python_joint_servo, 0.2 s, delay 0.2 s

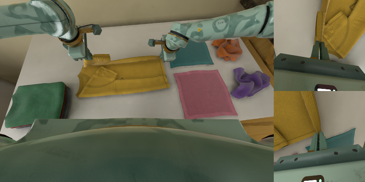R joints 101 33 -117 106 -138 68 -30, 533 -139 831, 36 5 -93, 92 12 36, 4. L joints 97 53 -95 123 102 -99 20, 463 218 911, 22 3 -97, -97 -13 -22, 5. Torso joints 280. Base. Head 0 69. Camera 146 0 1289, 36 0 -93, 0 -100 0
right.servo_j([1.771, 0.569, -2.048, 1.841, -2.410, 1.182, -0.532])
right.gripper.move(0.004)
left.servo_j([1.687, 0.917, -1.663, 2.142, 1.772, -1.722, 0.344])
left.gripper.move(0.005)
torso.move(0.280)
base.move(0.000, 0.000, 0.000)
head.move(0.002, 1.200)

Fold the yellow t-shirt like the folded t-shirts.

right.servo_j([1.745, 0.599, -2.077, 1.949, -2.625, 1.206, -0.378])
right.gripper.move(0.000)
left.servo_j([1.618, 0.958, -1.716, 2.328, 1.602, -1.721, 0.513])
left.gripper.move(0.007)
